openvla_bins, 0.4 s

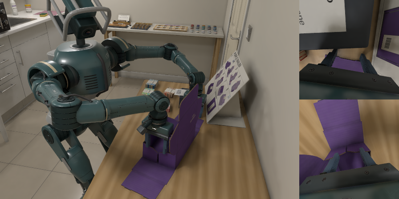R 26 186 919, -2 86 51, -88 -26 40, 63. L 233 75 1265, -1 87 50, 89 23 -40, 70. Base. Camera 706, 1 -87 -50

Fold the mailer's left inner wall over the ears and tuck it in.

128 128 128 128 128 128 143 125 127 122 134 119 134 162 128 128 128
